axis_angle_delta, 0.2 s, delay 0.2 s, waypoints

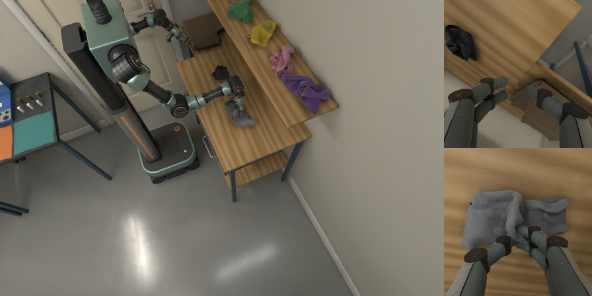R 554 -302 869, 8 2 -100, -21 98 0, 0, tips 0 -7 147, 12 5 148, -12 6 148. L 420 273 952, 48 -13 -87, -41 84 -35, 28, tips 0 23 145, 12 -22 146, -12 -22 146. Base. Camera 211 -1122 2148, 11 43 -90, 93 -36 -6

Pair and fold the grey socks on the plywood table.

right position: 1.2 -3.0 -1.0; rotation: 0.97 0.24 0.04 6.5; gripper: 0.0; thumb: 0.0 2.6 -1.5; index: 0.0 -2.0 -1.1; middle: 0.0 -2.0 -1.1
left position: 0.0 0.0 0.0; rotation: 0.99 -0.06 0.14 0.1; gripper: 2.8; thumb: 0.0 0.0 0.0; index: 0.0 -0.1 0.0; middle: 0.0 -0.1 0.0
base: 0.0 -0.1 0.0
